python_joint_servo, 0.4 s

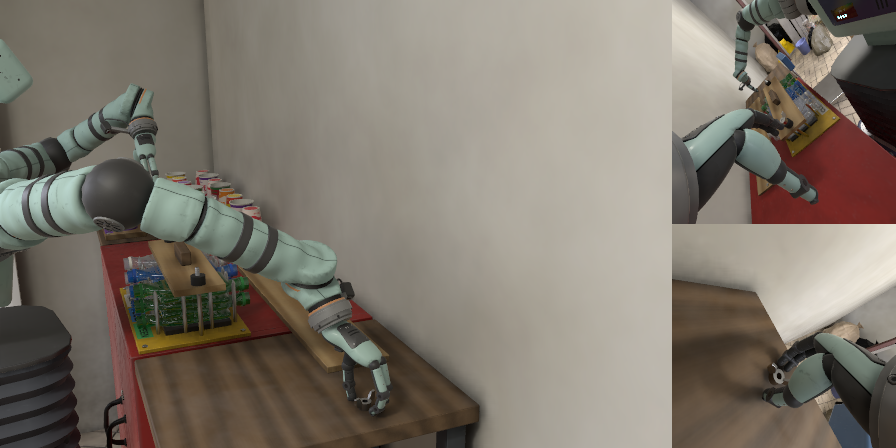R joints 103 94 -126 81 -126 65 -100, 469 -648 13, 0 0 -100, 21 -98 0, 37, tips 12 15 105, 17 64 105, 3 64 105. L joints 76 65 -34 106 152 -105 -1, 433 155 207, 0 0 -100, 11 99 0, 81, tips 13 10 103, 18 -89 104, 3 -89 106. Torso joints 221. Base. Camera -54 -1397 506, 52 82 -25, 84 -54 -2
right.servo_j([1.792, 1.634, -2.198, 1.417, -2.192, 1.136, -1.741])
right.gripper.move(0.037)
right.move_thumb(0.012, 0.015, 0.105)
right.move_index(0.017, 0.064, 0.105)
right.move_middle(0.003, 0.064, 0.105)
left.servo_j([1.329, 1.141, -0.591, 1.845, 2.647, -1.837, -0.016])
left.gripper.move(0.081)
left.move_thumb(0.013, 0.010, 0.103)
left.move_index(0.018, -0.089, 0.104)
left.move_middle(0.003, -0.089, 0.106)
torso.move(0.221)
base.move(0.000, 0.000, 0.000)

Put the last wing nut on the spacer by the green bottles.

right.servo_j([1.792, 1.635, -2.198, 1.419, -2.194, 1.135, -1.739])
right.gripper.move(0.025)
right.move_thumb(0.012, 0.022, 0.105)
right.move_index(0.017, 0.058, 0.105)
right.move_middle(0.003, 0.058, 0.105)
left.move_thumb(0.013, 0.010, 0.104)
left.move_middle(0.003, -0.089, 0.105)
